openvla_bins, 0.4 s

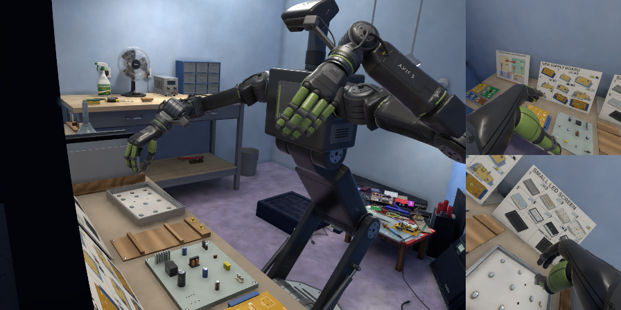R -300 39 1127, -18 97 17, -74 -2 -67, 17, tips 15 31 124, 24 62 126, 6 63 125, -10 40 66, -22 39 60. L 107 -70 693, -57 73 37, 25 -27 93, 96, tips 15 12 123, 21 -106 124, 4 -106 125, -13 -107 122, -28 -104 102. Base. Camera 513, 5 -96 -29

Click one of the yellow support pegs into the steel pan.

172 165 105 94 112 158 45 128 128 128 128 128 128 128 128 128 128 128 128 128 128 128 128 128 128 128 128 128 255 128 128 128 128 128 128 128 128 128 128 128 128 128 128 128 128 128 128
